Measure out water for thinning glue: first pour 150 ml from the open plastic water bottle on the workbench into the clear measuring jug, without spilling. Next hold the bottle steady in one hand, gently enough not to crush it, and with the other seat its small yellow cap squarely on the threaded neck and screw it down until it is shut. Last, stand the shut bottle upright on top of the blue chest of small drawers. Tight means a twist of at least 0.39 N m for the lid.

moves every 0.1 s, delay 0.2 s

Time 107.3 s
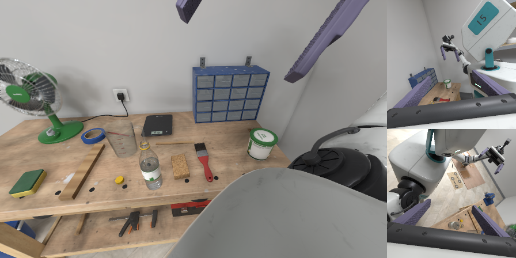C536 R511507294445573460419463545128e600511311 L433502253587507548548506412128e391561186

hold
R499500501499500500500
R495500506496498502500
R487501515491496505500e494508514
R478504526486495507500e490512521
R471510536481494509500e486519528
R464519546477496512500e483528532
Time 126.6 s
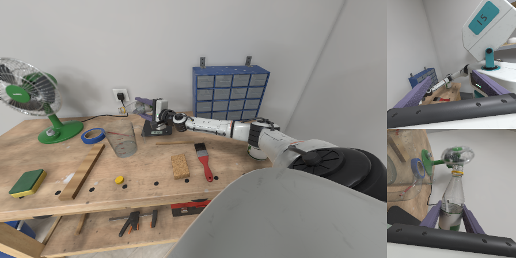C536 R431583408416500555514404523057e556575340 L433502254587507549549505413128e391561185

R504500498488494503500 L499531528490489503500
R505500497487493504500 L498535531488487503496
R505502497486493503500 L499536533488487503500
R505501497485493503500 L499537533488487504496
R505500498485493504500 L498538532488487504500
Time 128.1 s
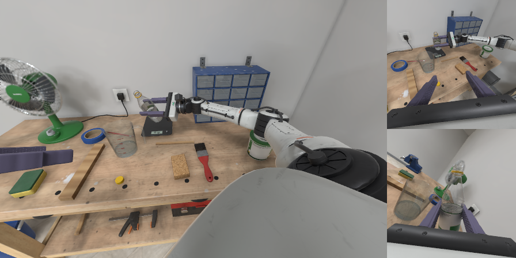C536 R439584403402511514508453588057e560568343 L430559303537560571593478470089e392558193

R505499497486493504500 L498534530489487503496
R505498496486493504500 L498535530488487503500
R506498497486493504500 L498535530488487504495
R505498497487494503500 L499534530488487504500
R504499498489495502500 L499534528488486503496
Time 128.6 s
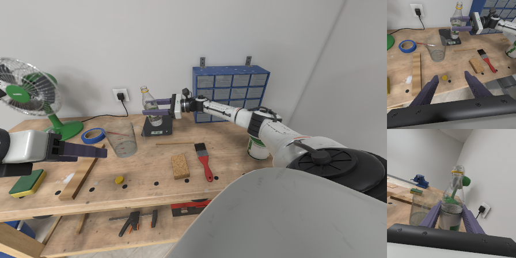C536 R442583402400506499498480598057e555568343 L429578320515577562598481500081e398554212

R503499498492496502500 L499536524488486503500
R502499499495498502500 L498538518488487504500
R500499500497499501500 L499539511489488504500
R500499500 L499539504490489503500
L499534500492490502500
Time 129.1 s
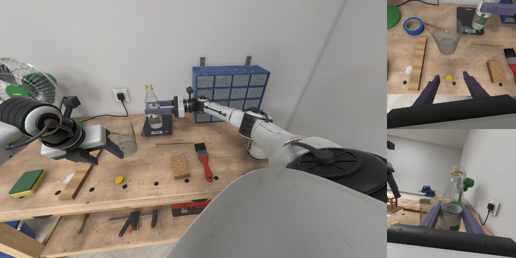C536 R444583401401500490490499599057e549569344 L428598335496590543595491528072e414551233

L499525499494493502497
L500514498496496501497
L500507499498498501497
hold
hold
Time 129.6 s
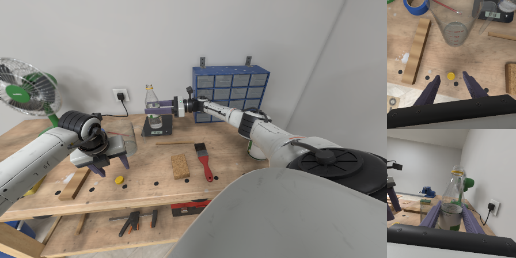C536 R444583401401500489489500599057e548569344 L428614335487595528590500544069e425553242

hold
hold
hold
L500505500500500500486
L499512499500500500483
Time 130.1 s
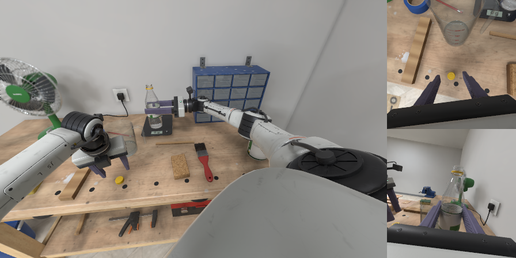C536 R444583401401500489489500599057e548569344 L427615335486595528590500544069e426553242

L499519499
L499524500
L499523500
L499518500
L500511500
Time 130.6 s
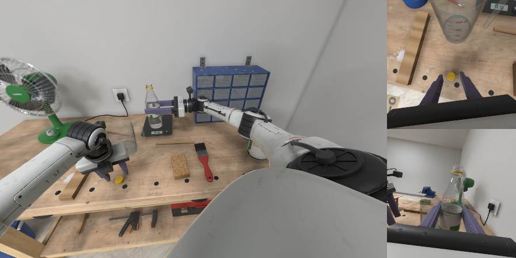C536 R444583401401500489489500599057e548569344 L427623335486595527590500544052e427557242

L500505500
hold
L500501500
L500500500500500500460
L501500500500500500460
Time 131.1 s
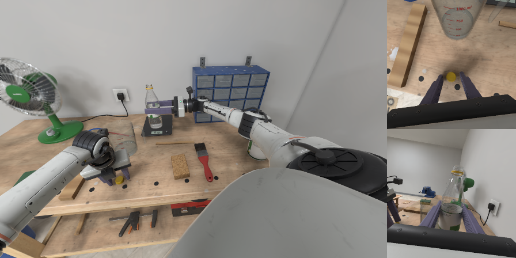C536 R444583401401500489489500599057e548569344 L427628335486595528590500544052e427560242

L500500500500500500460
L500500500
L500500499500500499460
L501500499500500499469
L500500500
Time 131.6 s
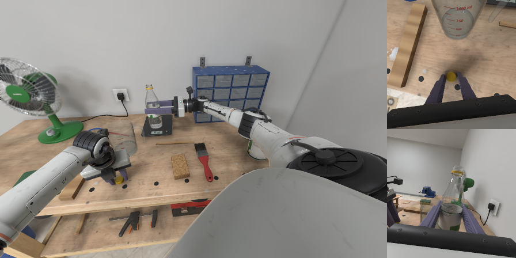C536 R444583401401500489489500599057e548569344 L427629335486595527590500544031e428560242

hold
hold
hold
hold
L500495500
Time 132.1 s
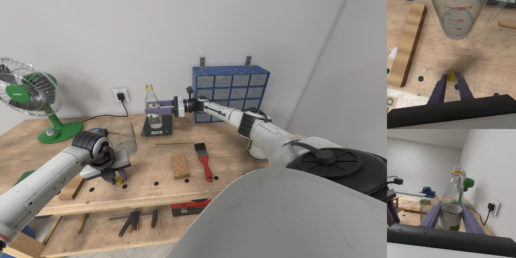C536 R444583401401500489489500599057e548569344 L427629335487595527590500544030e428560242

L501489499500499500500
L502482495500496500500
L503477491500493500500
L504474487500489500500e490494494
L506474483500486500500
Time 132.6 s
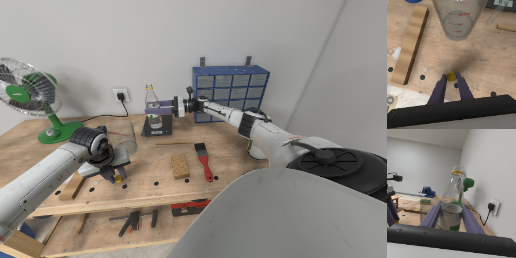C536 R444583401401500489489500599057e548569344 L427624334486595527588500547030e426558242

L508475480500483500500
L509476478499481500500
R501500498 L509477477499481500500
R504500496 L509477477499481500500
R510501489500499500500 L509477477499481500500
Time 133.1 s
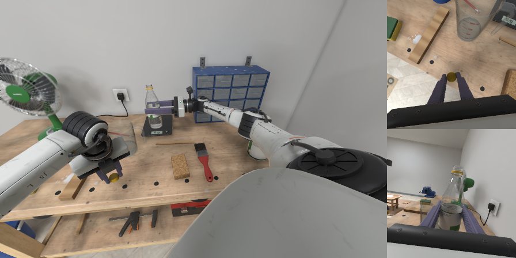C536 R444583401401500489489500599057e548569344 L431610325479595523572499570030e421554239

R515502480500497500500 L510476477499481500500e498481500
R520502469500496500500 L510476477499481500500e498471501
R522503460500495500500 L510477477499480500500e498468500
R520503453500494500500 L510477477500480499500e499468498
R516503449500494501500e536484491 L509476477500481499500e499468497
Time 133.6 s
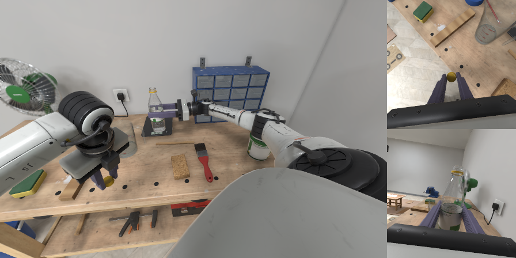C536 R451584392401500486486500599057e561569342 L436597312472595513542500591030e419545238

R509503446500494501500 L509476477499481500500e503468497
R503503445500494500500 L510476478499481500500e505466497
R496503446500494500500 L511476478500481500500e506466495
R490503448500494500500 L510475478500481499500e507464493
R484504449500494500500 L510475479499481499500e509465492
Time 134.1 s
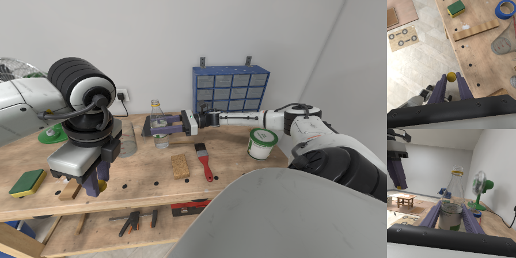C536 R457586364403500477477500597057e579560337 L442584299469595502506500600030e420527237

R480505451500494500500 L510475479499481500500e511466491
R480506451500494500500 L510475479500481500500e512466489
R482505451500494500500 L510476479500481500500e512467487
R487504449500495500500 L509479480499483499500e512471488
R492505448500495500500 L508483483499485499500e510477489
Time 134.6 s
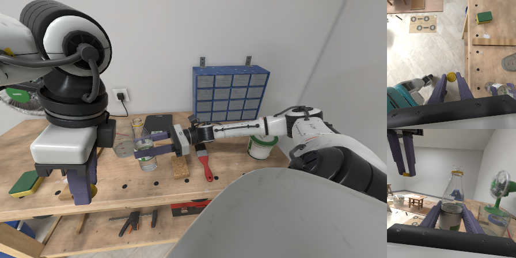C536 R449589335406500466466500594057e579562336 L447569288470595491470499595030e425507232

R497506446500495500500 L507491487500488500500e507484492
R499505446500494500500 L505499491500492500500e505490495
R500505445500494500500 L502504495500496500500e504494497
R501505446500494500500 L500507499e503496498
R501504448500495500500 L500505500e503496499
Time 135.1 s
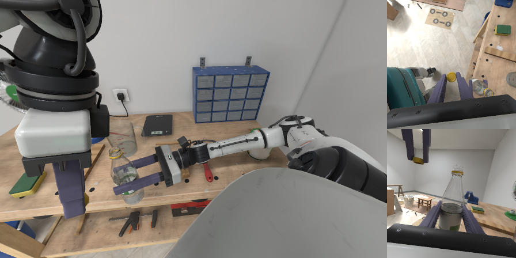C536 R444592306409499457457500591057e577569335 L452563279474595484446500584030e430495227

R501504452500495500500 Le504496499
R501503462500496500500 L500501500
R500502472500497500500
R500502483
R500501493
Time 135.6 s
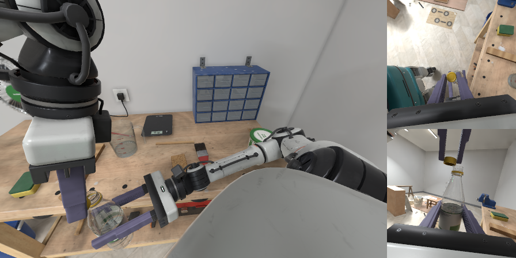C536 R445594279414499450450500586057e574578333 L452565279474595483445500584030e431493226

R501500498500499499500
hold
hold
hold
L500501500e502497499
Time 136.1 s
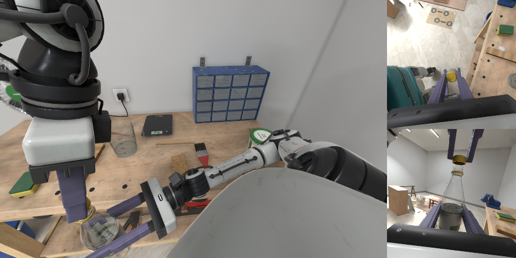C536 R445595275415500448448500585057e572579332 L452565279474595483445500584030e431493226

L500503499e504495498
L500503499e505495498
L500503499e504496499
L500505500e502498500
L500507500
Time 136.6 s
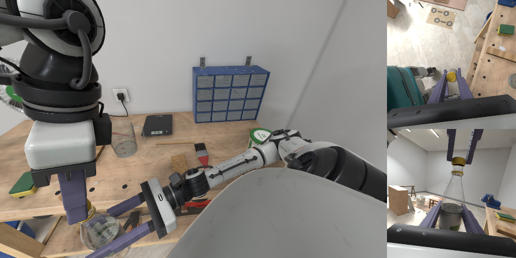C536 R445595275415500448448500585057e572579332 L451566279474595483445500584030e432492225

L500506500
L501505500
L501503500
hold
R500498500500500500500
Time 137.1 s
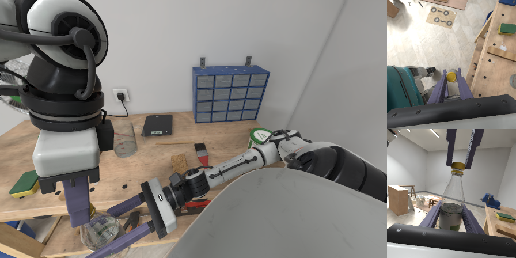C536 R445595275415500448448500585057e573579332 L452568279474595483445500584030e433492225

hold
hold
L500502500500505500500
L500502500500512500500
L500502500500520500500
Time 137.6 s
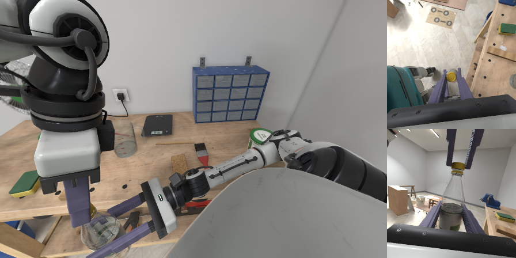C536 R445595275414500448448500586057e573580332 L452568279474595483445500584030e433492225

L500502500500526500500
L500502500500533499500
L500502500500537499500
L500502500500539500500
L500502500499540500500
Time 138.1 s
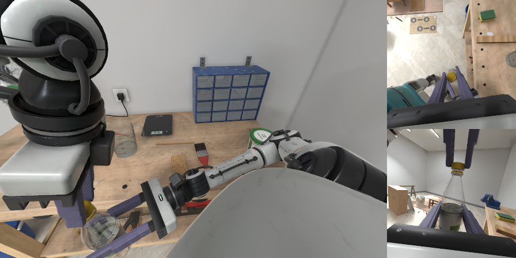C536 R445595275415500448448500585057e573579332 L451568279469595496484499599030e429491222

L500502500499540500500
L500502500500539500500
L500502500500539499500
L500502501499539499500
L500502501499540500500
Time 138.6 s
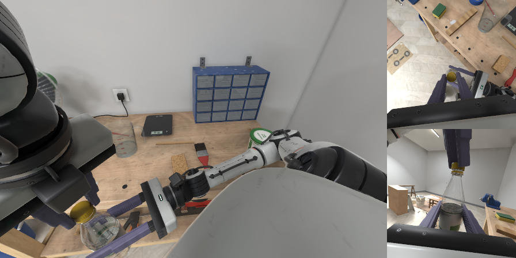C536 R445595275415500448448500585057e573579332 L451568279474595518555500583030e417495213

L501502500500540500500
L501502500500539500500
L501502500500539500500
L500502500499540500500
L500502500499540500500e486522492
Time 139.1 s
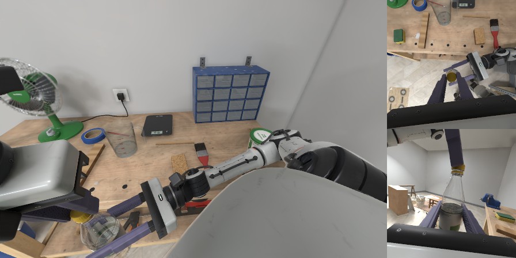C536 R445595275414500448448500586057e573579332 L452569279492595531597500524030e404505205

L500502500500539500500
L501502500500539500500
L501502500500540500500
L501502500500540500500
L501502500500539500500
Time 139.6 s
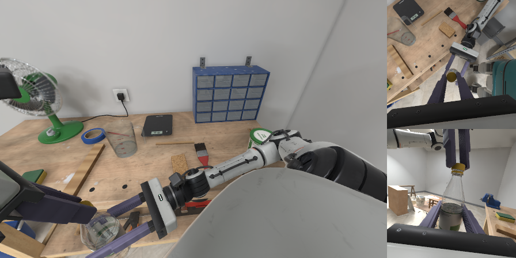C536 R445595275414500448448500586057e573579332 L452569279515595527587500451030e397518202

L501502499500539500500
L500502499500540500500
L500502499499540500500
L500502500499539500500
L501501500500539500500
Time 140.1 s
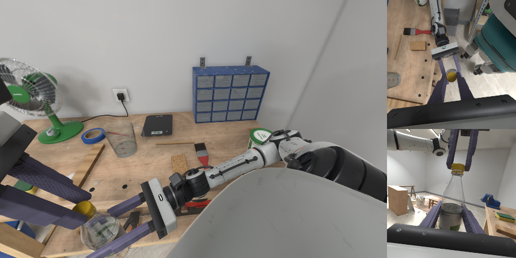C536 R445595275414500448448500586057e573580332 L452569279529595510530501405030e398526209

L501501499500540500500e515492521
L500502499500538500500e515480514
L500501499500531500500e514481511
L500501499500523500500e512485509
L500501499500520500500e510488507
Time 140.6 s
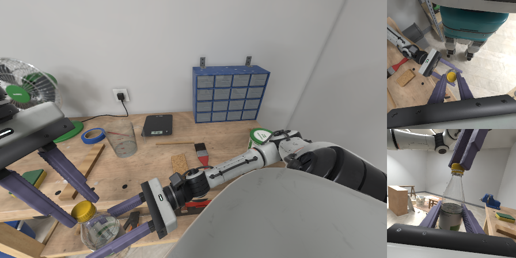C536 R445595275414500448448500586057e573580332 L452569279528595487458500409030e405524221

R500499499 L500501499500520500500e510488507
L501501499500520500500e511489508
L501501499500520500500e511490507
L500501500500520500500e512489507
L500501500500521500500e512488506
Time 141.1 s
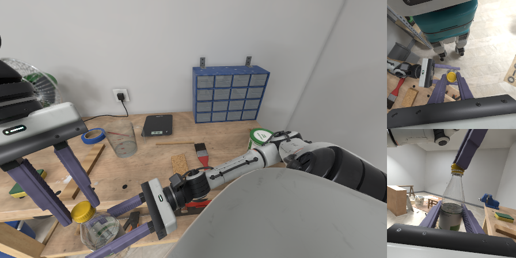C536 R445595275414500449449500586057e573580332 L452569279521595477427500432030e411517225

L500501499500521500500e512489506
L500501499501521500500e512489505
L500501500501521500500
L500500501500521500500
L500501500500521500500
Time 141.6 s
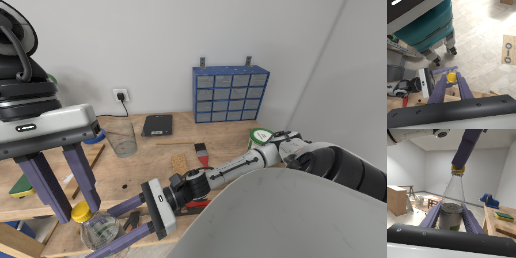C536 R445595275414500450450500586057e573580332 L452569278512595471407500462031e417510228

L500501500500520500500
L499500500500513500500
hold
hold
L500500500501501500536
